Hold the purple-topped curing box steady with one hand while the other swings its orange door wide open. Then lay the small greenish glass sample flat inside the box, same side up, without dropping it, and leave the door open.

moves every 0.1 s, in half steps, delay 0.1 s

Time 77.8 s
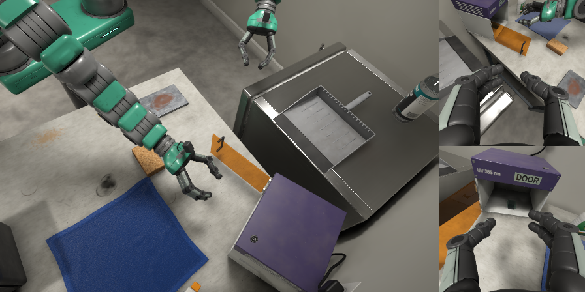C558 R512667322579537451455481413055t500463646i512535646m488536646e421591369 L543641414485562423402500519028t500523646i512478647m488478646e501569488

hold
hold
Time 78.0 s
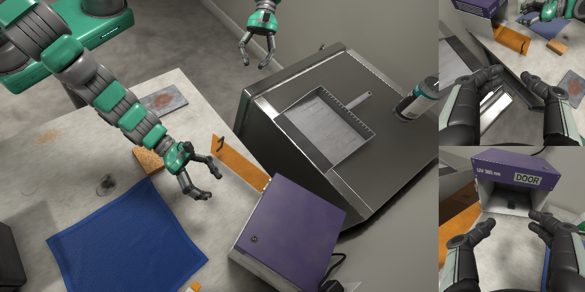C558 R512667322579537451455481413055t500463646i512535646m488536646e421591369 L543641414485562423402500519028t500523646i512478647m488478646e501569488

done
